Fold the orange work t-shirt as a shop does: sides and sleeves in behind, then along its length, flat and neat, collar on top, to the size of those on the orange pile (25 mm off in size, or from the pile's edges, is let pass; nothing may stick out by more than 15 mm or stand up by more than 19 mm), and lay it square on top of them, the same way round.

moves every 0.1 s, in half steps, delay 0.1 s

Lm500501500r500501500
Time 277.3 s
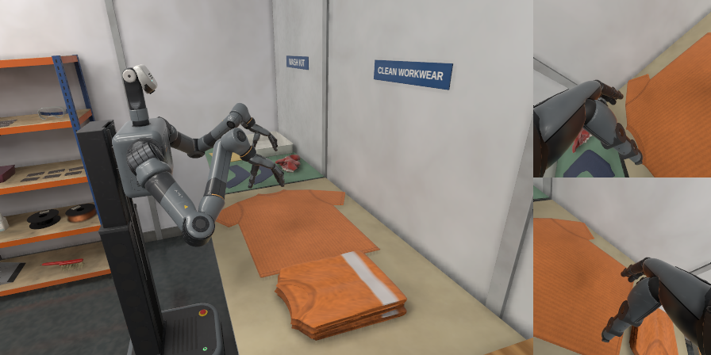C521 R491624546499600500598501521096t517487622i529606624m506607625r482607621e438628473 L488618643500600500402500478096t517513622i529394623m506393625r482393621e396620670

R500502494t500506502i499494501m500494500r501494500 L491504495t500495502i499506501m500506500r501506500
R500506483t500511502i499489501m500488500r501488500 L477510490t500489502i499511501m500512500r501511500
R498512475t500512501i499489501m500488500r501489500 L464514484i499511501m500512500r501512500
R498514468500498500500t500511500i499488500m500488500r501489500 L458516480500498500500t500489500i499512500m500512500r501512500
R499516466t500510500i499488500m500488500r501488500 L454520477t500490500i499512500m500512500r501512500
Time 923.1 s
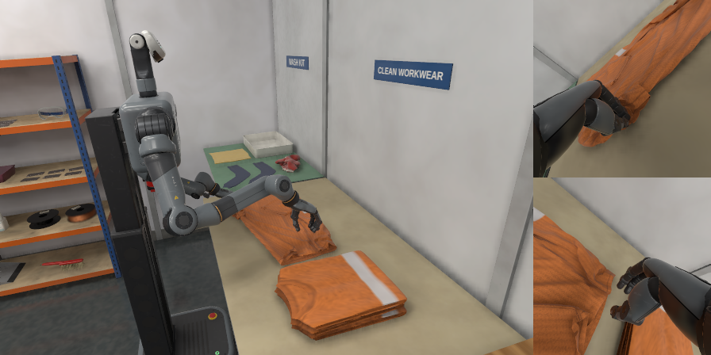C521 R525661520497600499597504525034t517521623i526572625m506572625r485572621e425619472 L445690616512599503403512479000t516457623i524450625m506453625r487453621e334610605

L500492500
L500486500
L500480500
L498476501
L498472501
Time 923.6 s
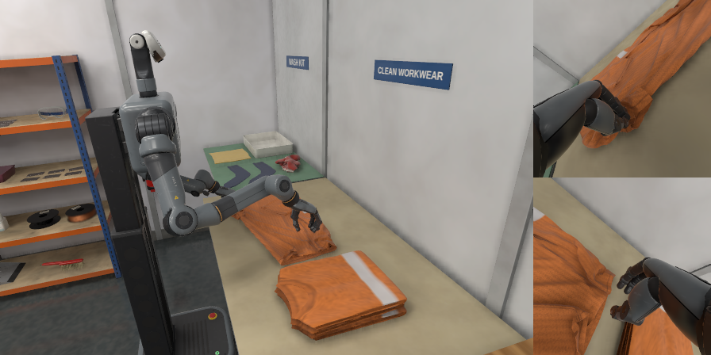C521 R525661520497600499597504525034t517521623i526572625m506572625r485572621e425619472 L445686617512599503403512479000t516457623i524450625m506453625r487452621e333609606

L500470500m500505497
L500472500
L500484500
Lt501498499i500502499m500498499r500496500
L500500500
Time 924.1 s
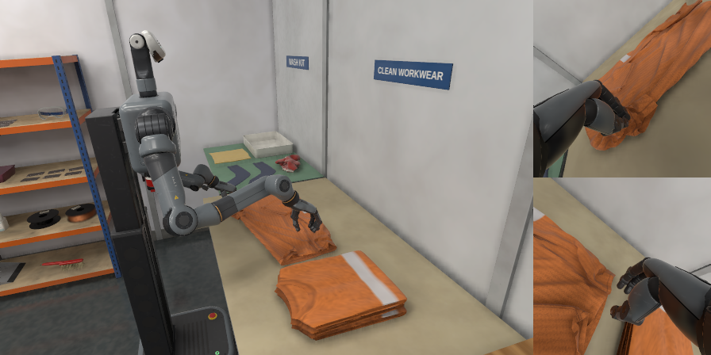C521 R525661520497600499597504525034t517521623i526572625m506572625r485572621e425619472 L445680617512599503403512479000t516457623i524449625m506452625r487452621e331608608

Lt501496499
Lt501498499i500502499m500499500
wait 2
L502494499t500499500i500502499m500499500
L503488501499498503500t500506501i500495501m500492501r499493501
L505486502498498505500t500520502i501487501m500480503r498482501
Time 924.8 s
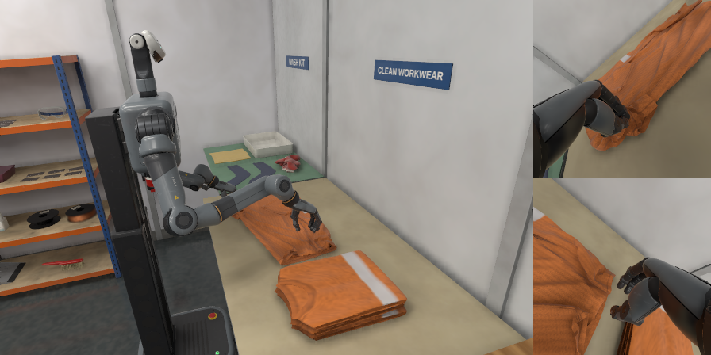C521 R525661520497600499597504525034t517521623i526572625m506572625r485572621e425619472 L445679617512599503403512479000t516458623i524448625m506450624r487449621e331608608

L507484501499500507500t500528501i502477501m500473501r498478500
L511482500499500507500t500523500i502476500m500480499r498479499
L513482501499500507500i501485499m500489498
L513486501499500509500t500504499
L515488500499500507500i500499499
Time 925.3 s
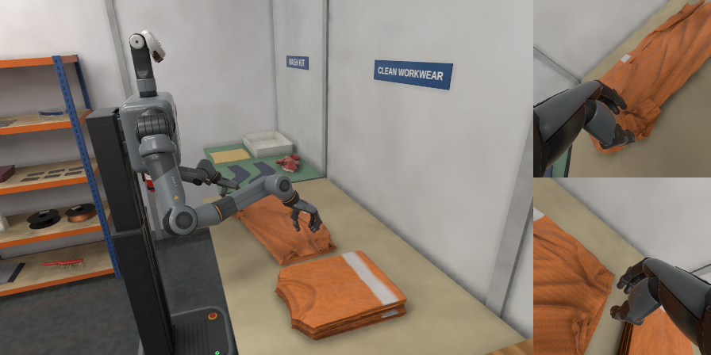C521 R525661520497600499597504525034t517521623i526572625m506572625r485572621e425619472 L447675617506600501403506478048t516486624i526421626m506421625r485422621e333609613

L515492500498500505500
L512496502498500505500
L507498501
hold
hold
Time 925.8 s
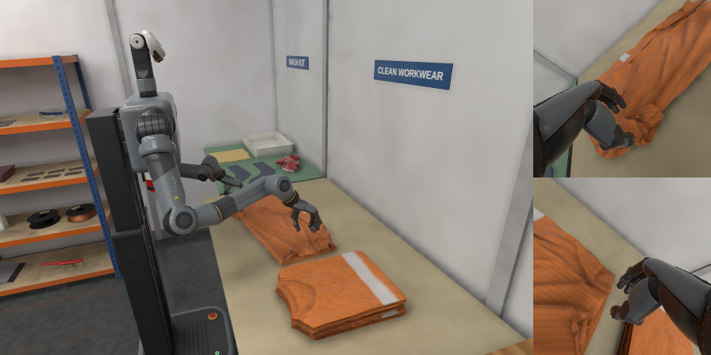C521 R525661520497600499597504525034t517521623i526572625m506572625r485572621e425619472 L450673617501600500403501478050t516486623i527420625m506420625r484420621e338612616

hold
L503504503
L509510507
L512516508
L512520508
L512522508
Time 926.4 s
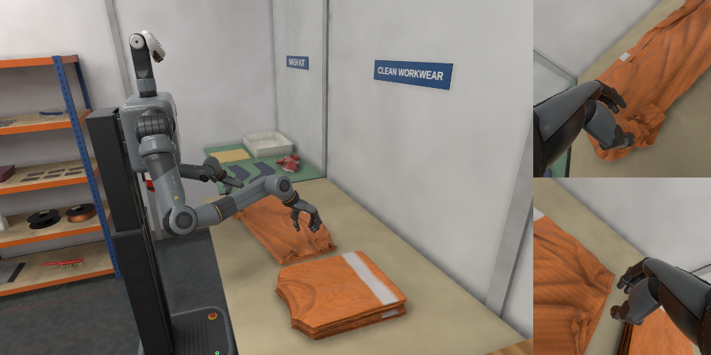C521 R525661520497600499597504525034t517521623i526572625m506572625r485572621e425619472 L452675618501600500403501478050t516487623i527420625m506420625r484420621e339613616

L509524507502502499500
L507528506
L506528504
L503526503
L503524501
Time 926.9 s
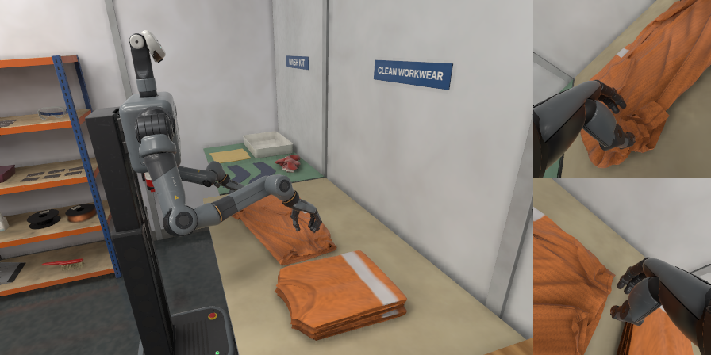C521 R525661520497600499597504525034t517521623i526572625m506572625r485572621e425619472 L454683620501600501402501479050t516487623i527420625m506420625r484420621e343616616

L500522500
L500516500
L500510500
hold
hold
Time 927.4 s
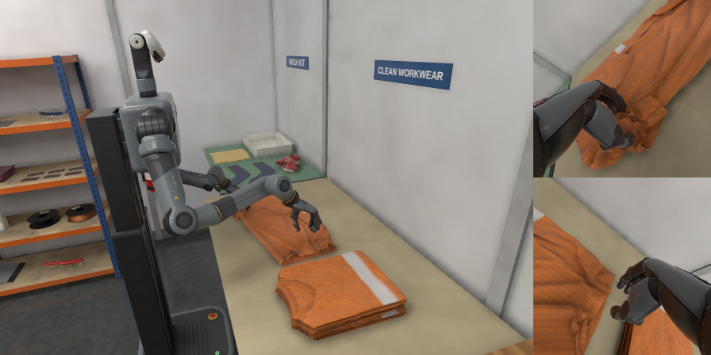C521 R525661520497600499597504525034t517521623i526572625m506572625r485572621e425619472 L454687620501600501402501479050t516487623i527420625m506420625r484420621e344616616

hold
Lt501494500i500505500m500505500r500505500
L500498500
Li500505500m500505500r500505500
Lt500496500i500505500m500505500r500505500
Li500505500m500505500r500505500
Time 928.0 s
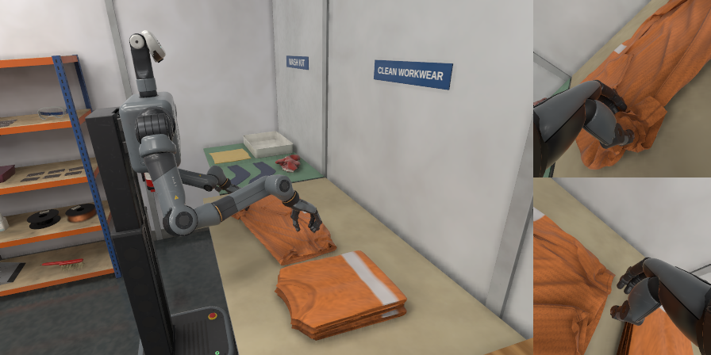C521 R525661520497600499597504525034t517521623i526572625m506572625r485572621e425619472 L454687620501600501402501478039t517481623i526426625m506426625r485425621e344616616

Lt500497500i500505500m500505500r500505500
Lt500497500i500505500m500505500r500505500
Lt500496500i500505500m500505500r500505500
Lt500496500i500505500m500506500r500505500
Lt500496500i500505500m500506500r500505500
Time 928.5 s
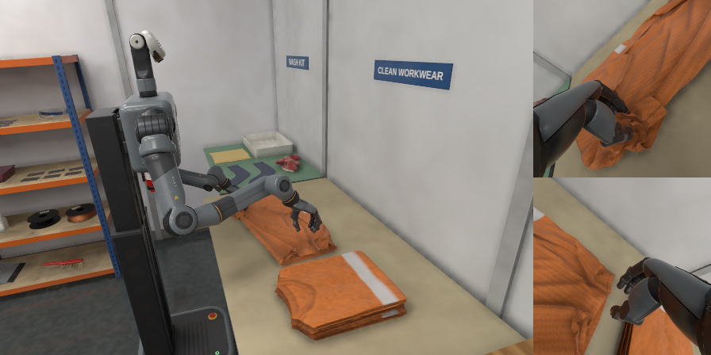C521 R525661520497600499597504525034t517521623i526572625m506572625r485572621e425619472 L454687620501600501402501478026t517476623i525434625m506434625r486433621e344616616

Lt500496500i500505500m500506500r500505500
Lt500496500i499505500m500506500r500505500
Lt500496500i499506500m500506500r500505500
Lt500496500i499506500m500506500r500505500
Lt500495500i499506500m500506500r500506500
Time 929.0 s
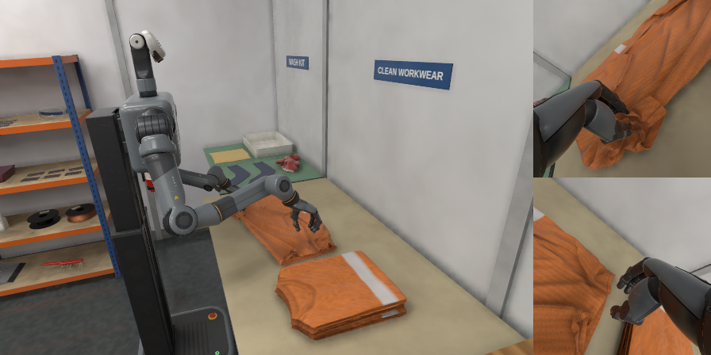C521 R525661520497600499597504525034t517521623i526572625m506572625r485572621e425619472 L454687620501600501402501478012t517471624i524442625m506443625r486441621e344616616

Lt500495500i499506499m500506499r501506500
Lt500495500i499507499m500506499r501506500
Lt500495500m500505499r501506500
Lt500493500i500505499r500505500
Lt500494499i500503499m500502499
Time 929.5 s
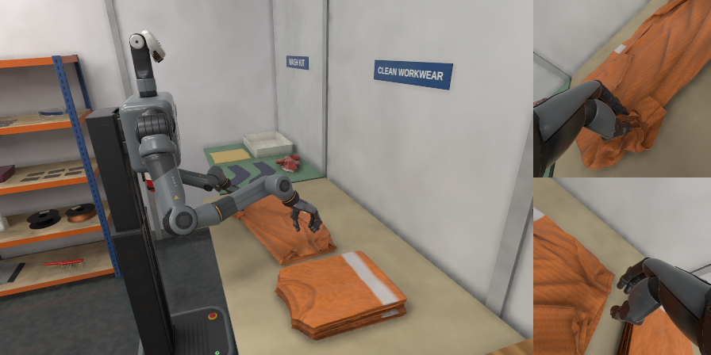C521 R525661520497600499597504525034t517521623i526572625m506572625r485572621e425619472 L454687620501600501402501479002t517468625i524448625m506450625r487450622e344616616

Lt501489497i499507498m500504498
Lt501484495i499510497m500506498
Lt501483495i499511496m500507497
hold
L500498500
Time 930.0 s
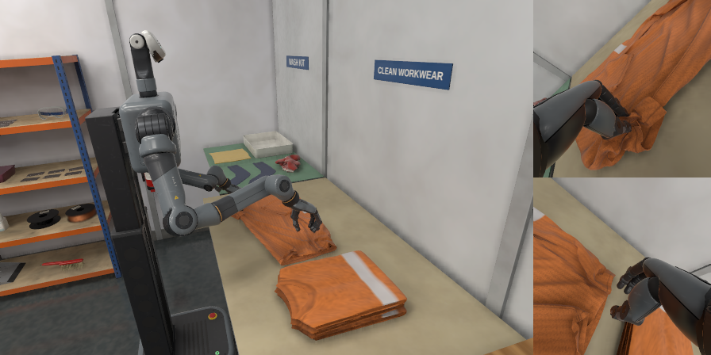C521 R525661520497600499597504525034t517521623i526572625m506572625r485572621e425619472 L454687620501600501402501478001t517467625i524450625m506450626r487452621e344616616

hold
hold
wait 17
L498490501
L496480501500502500500
L496472501
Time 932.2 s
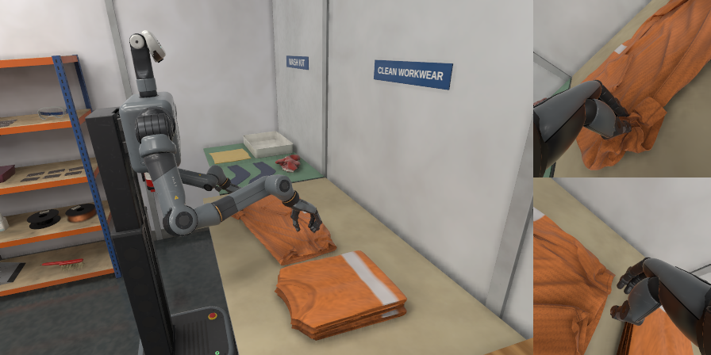C521 R525661520497600499597504525034t517521623i526572625m506572625r485572621e425619472 L454686620501600501402501478001t517467625i524450625m506450626r487452621e344616616

L497468503500502500500e491492521
L498466505500504500500e493490525
L500464504
L500460504500502500500
L500460506500504500500
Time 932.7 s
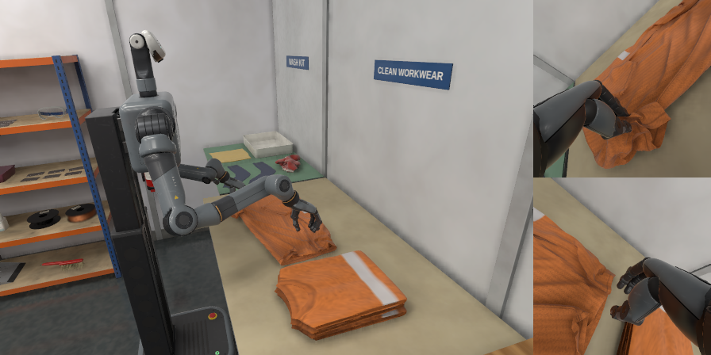C521 R525661520497600499597504525034t517521623i526572625m506572625r485572621e425619472 L454676621501600500402501481001t517467625i524450625m506450626r487452621e341613621

L500460506
L500462506499504503500
L500464506
L503466507500502500500
L500472506500502500500
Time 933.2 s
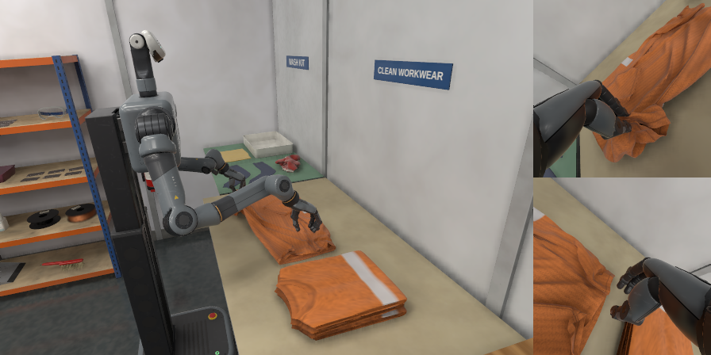C521 R525661520497600499597504525034t517521623i526572625m506572625r485572621e425619472 L454667623500600500401500484001t517467625i524450625m506450626r487452621e341612625

L500478504
L501488502
hold
hold
hold
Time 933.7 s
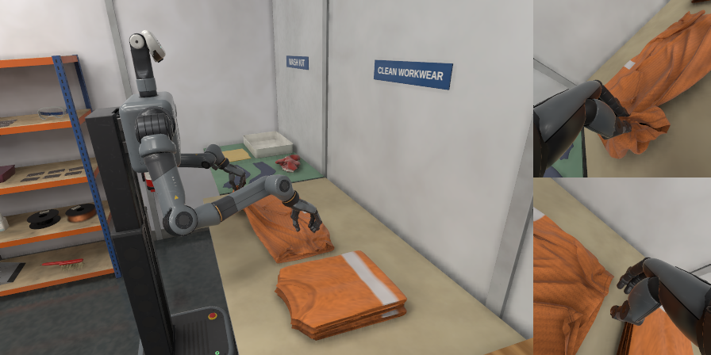C521 R525661520497600499597504525034t517521623i526572625m506572625r485572621e425619472 L454662624500600500401500485000t517467625i524450625m506450626r487452621e341611627

L500498500
hold
hold
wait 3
R494500517500494500500
R490500534498488501500
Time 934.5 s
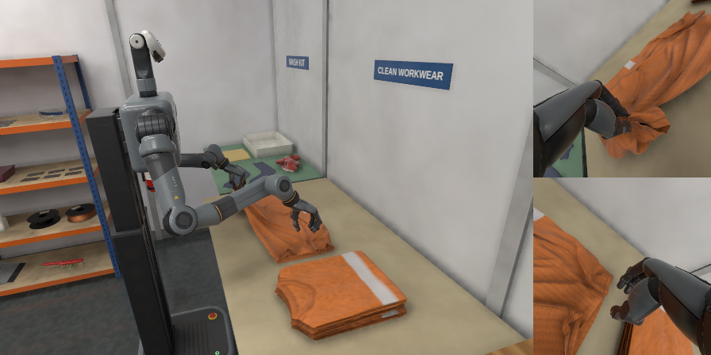C521 R525661520497600499597504526034t517521623i526572625m506572625r485572621e425619472 L454662624500600500401500485000t517467625i524450625m506450626r487452621e341611627

R487500544498486501500
R483500550498486501500
R481500555499482503500
R481500559499480503500
R480500562498480501500
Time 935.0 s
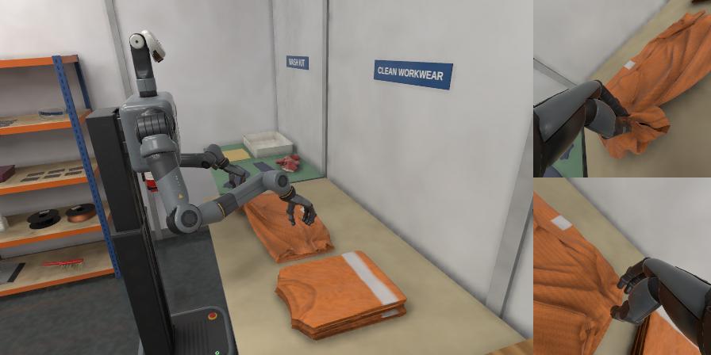C521 R521661534496600497592505540034t517521623i526572625m506572625r485572621e427619475 L454662624500600500401500485000t517467625i524450625m506450626r487452621e341611627

R477500567498478501500
R474502571499478503500
R473504571499476503500
R472504574499476503500
R470504575496474501500
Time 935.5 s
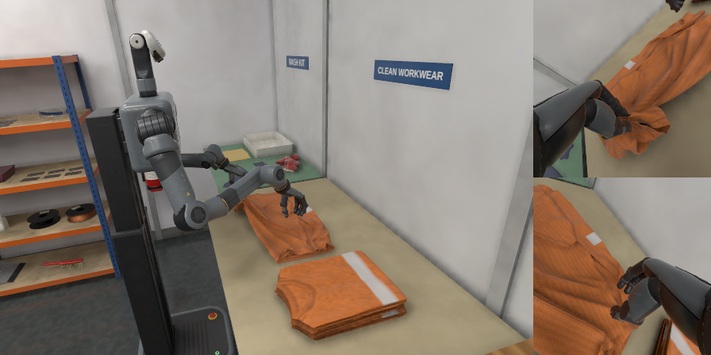C521 R513662555495600494580508560034t517521623i526572625m506572625r485572621e433620482 L454662624500600500401500485000t517467625i524450625m506450626r487452621e341611627

R466504576496474501500
R465506579499474503500
R464508577499474503500
R462508578499474503500
R462510576499474503500
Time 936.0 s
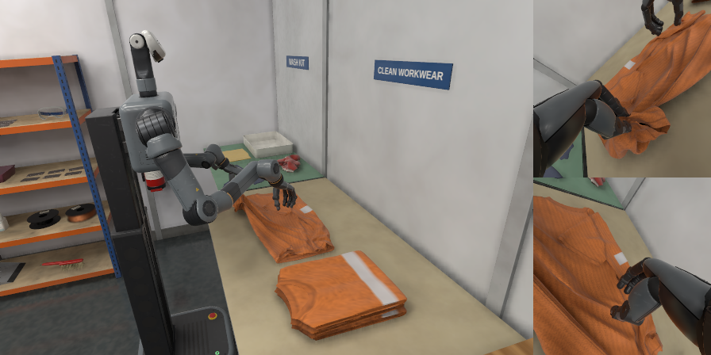C521 R505664574495599490564511576034t517521623i526572625m506572625r485572621e437620489 L454662624500600500401500485000t517467625i524450625m506450626r487452621e341611627

R461512574499474503500
R457516571498474501500
R457518569498474501500
R457520565499474503500e531486529
R457522560499476503500e547476520
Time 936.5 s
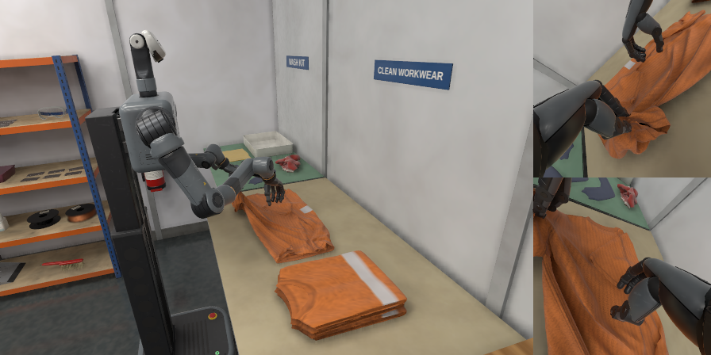C521 R494668594496599487543514589034t517521623i526572625m506572625r485572621e442619500 L454662624500600500401500485000t517467625i524450625m506450626r487452621e341611627

R459528553498478501500e549472519 L500500500
R459532549499478503500e542472524
R463536541499480503500e523482530
R465538536499480503500
R468540528501482502500
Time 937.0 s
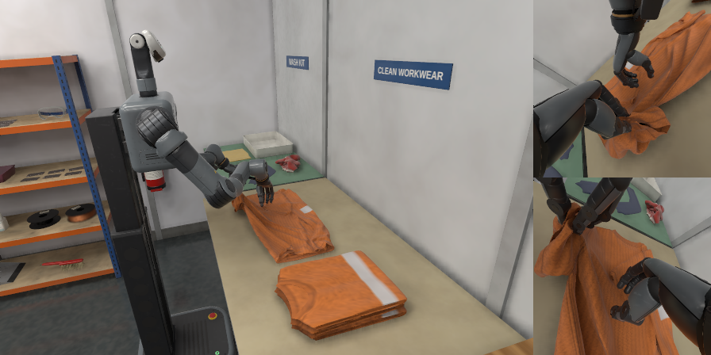C521 R483676607497599484523517596034t517521623i526572625m506572625r485572621e452612507 L454662624500600500401500485000t517467625i524450625m506450626r487452621e341611627

R472540522501484502500
R478538515498486501500
R484534509498488501500
R491520504500492500500
hold
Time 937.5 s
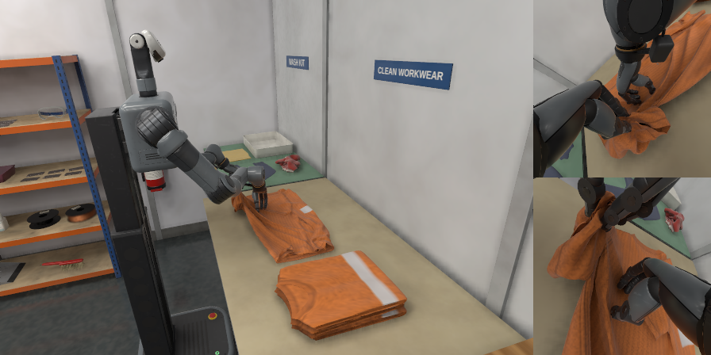C521 R477686611498598482510518598034t517521623i526572625m506572625r485572621e451612515 L454662624500600500401500485000t517467625i524450625m506450626r487452621e341611627

R500500500
hold
R500500500
R500502500
R498504501
R498504501
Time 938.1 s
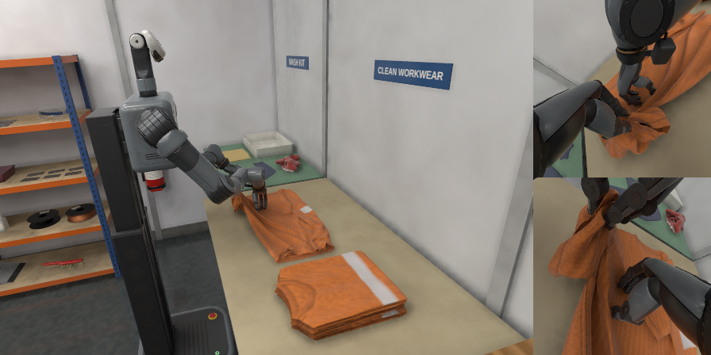C521 R477687612499598482509518598034t517521623i526572625m506572625r485572621e451612515 L454662624500600500401500485000t517467625i524450625m506450626r487452621e341611627

R500504500
R500504500
R500504500
R500504500
R500506500
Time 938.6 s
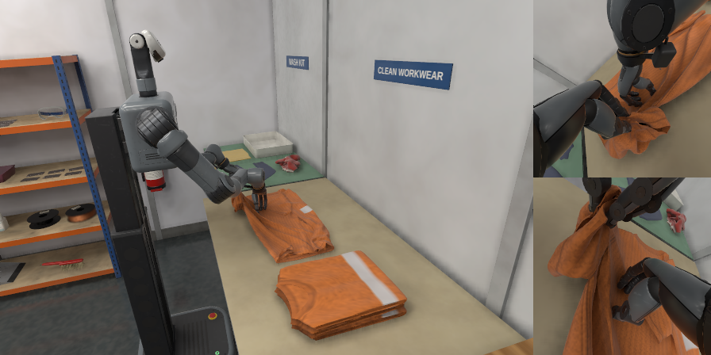C521 R477688612499598482509518598034t517521623i526572625m506572625r485572621e451612515 L454662624500600500401500485000t517467625i524450625m506450626r487452621e341611627

hold
R499504498
R499504498
R502506499
hold
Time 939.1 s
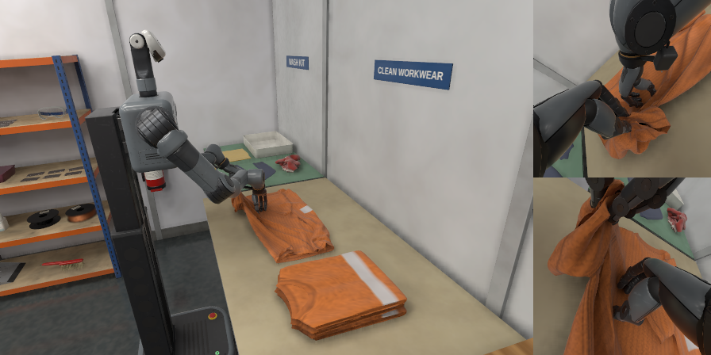C521 R477689612499598482509518598034t517521623i526572625m506572625r485572621e450612516 L454662624500600500401500485000t517467625i524450625m506450626r487452621e341611627

R500504500
R500506500
R500500500
hold
hold
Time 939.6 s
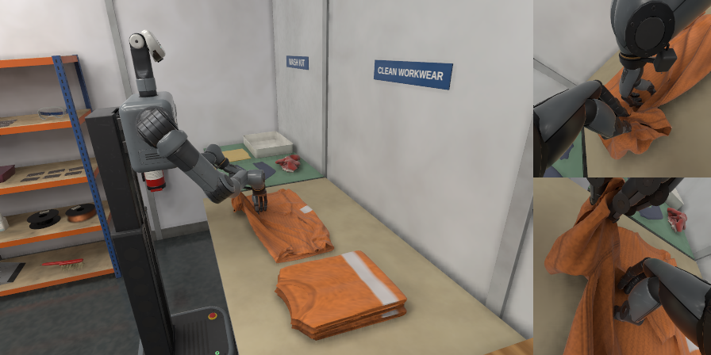C521 R477690612499598483509517598034t517521623i526571624m506572625r485572621e450612516 L454662624500600500401500485000t517467625i524450625m506451625r487452621e341611627

hold
hold
hold
Ri500501501
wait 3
R499502498
hold
Ri500502500
hold
hold
R500504500i500501499
hold
hold
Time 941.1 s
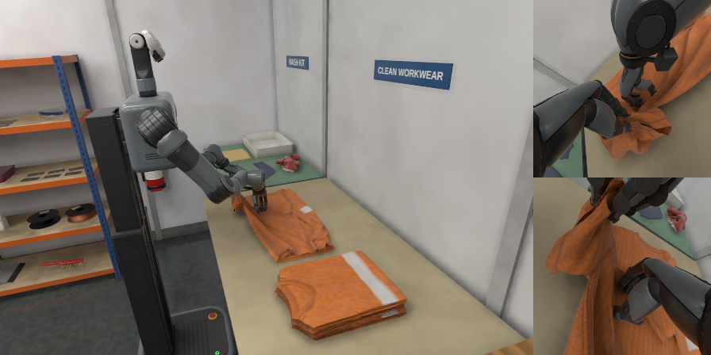C521 R477690612499598483509517598034t517521623i526572625m506572625r485572621e450612516 L454662624500600500401500485000t517467625i524450625m506451625r487452621e341611627

hold
Rt500501500i500502501r500497500
Rt500505499i500499500m500498499r500495500 L500496500t501485496i499508497m500505498
Rt500509499i500497500 L498492501t501486496
Rt500509499i500496500m500497500 L498492501t501487496i499507497m500504498
Rt500505499r500498500 L498492501
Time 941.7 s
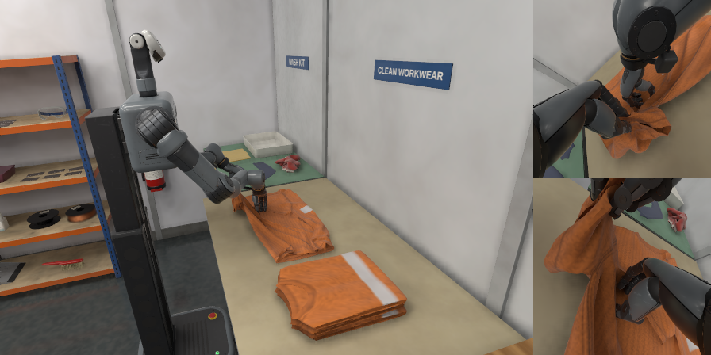C521 R477690612499598483509517598026t517527622i526570624m506570624r486568621e450612516 L454661624500600500401500485000t517467625i524450625m506451626r487452621e341611627

Rt500501500m500498500r500498500 L498492501t501487497
Rt500499501m500498500r500497500 L499492503t501487497i500505498
Rt500498501 L499492503
Rr500498500 L500492500
Rt500499500m500499500r500498500 L500492500
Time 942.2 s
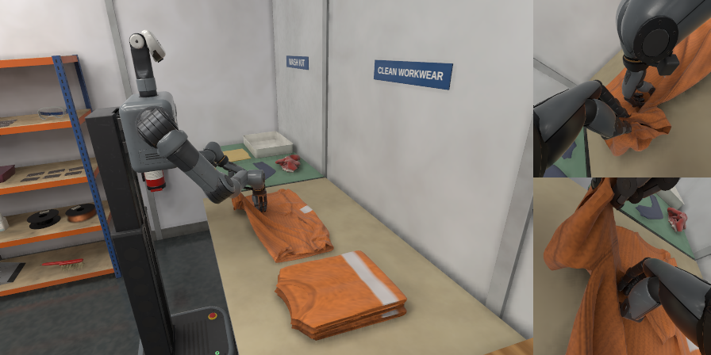C521 R477690612499598483509518598022t517529623i525568624m506567624r486564621e450612516 L454659624500600500401500485001t516468625i524451624m506451626r487452621e340610628

Rt500498500 L498490501t501488497
R501502497 L498490501
L498492501
L498492501
R500502500i500501500 L498492501
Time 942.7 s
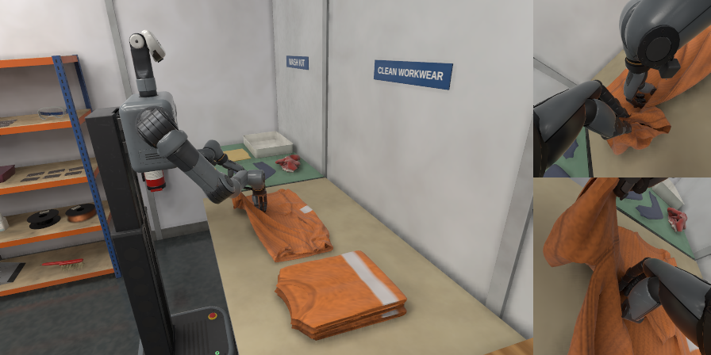C521 R477690612499598483509517598023t517527623i525568624m506567624r486563621e450612516 L453657624500600500401500485001t516468625i524451624m506451626r487452621e340610628

L498492501
L498492501
Ri500501501 L500494500
hold
Rt500499501
